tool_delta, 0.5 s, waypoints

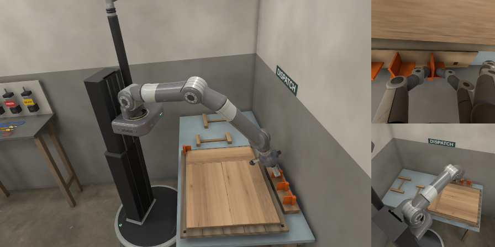R 411 957 959, 42 90 12, -6 -10 99, 15, tips 0 -20 176, 30 118 163, 0 18 178, -30 124 158. Base. Camera 1041, -5 53 84, 100 9 0

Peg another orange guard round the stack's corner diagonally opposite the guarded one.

R500500505500500500503t500499501i500507494m500501500r500501500 B500500501
